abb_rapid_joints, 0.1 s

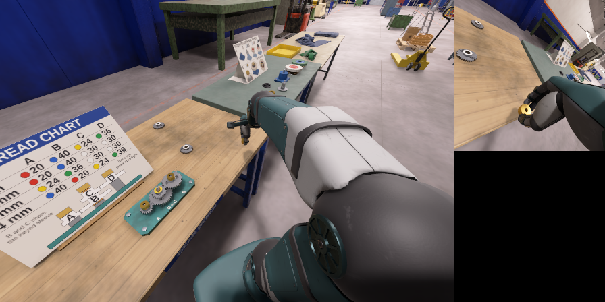R joints 18 -15 124 34 0, 453 -115 1022, 0 0 -100, 95 -32 0, 20, tips 16 31 124, 21 67 125, 4 65 125. Torso joints 491. Base. Camera 16 142 1446, 66 -27 -70, -38 -93 0
MoveAbsJ [18.4,-14.8,124.1,33.9,0.2], vmax, fine, tool0;
g_MoveTo 19.8;
Set_thumb [15.8,31.3,123.8];
Set_index [20.9,66.7,125.3];
Set_middle [4.2,65.5,125.2];
Set_torso [490.9];
Set_base [0.0,0.0,0.0];

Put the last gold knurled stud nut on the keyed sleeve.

MoveAbsJ [15.8,-15.6,124.9,33.8,-0.2], vmax, fine, tool0;
g_MoveTo 4.8;
Set_thumb [17.2,43.5,119.6];
Set_index [20.1,57.2,122.8];
Set_middle [4.3,63.5,124.6];
